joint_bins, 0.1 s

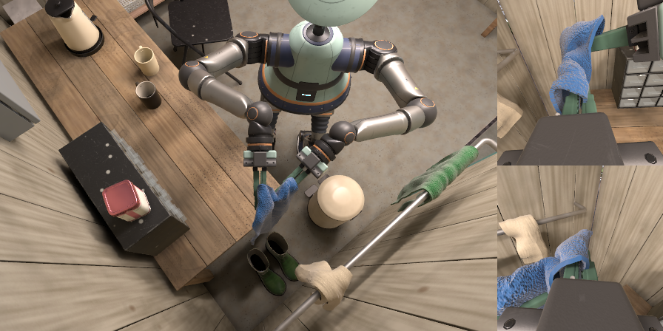R joints 120 33 -89 85 -120 63 -124, 650 -139 433, 94 10 -33, 10 -99 0, 3. L joints 110 19 -84 83 -113 38 -139, 604 -89 393, 71 -65 -26, -68 -74 0, 3. Torso joints 253. Camera 813 -138 1224, -32 -5 -95, -10 99 -2

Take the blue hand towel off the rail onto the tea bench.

128 131 127 133 127 131 131 0 127 127 128 130 127 128 130 0 128
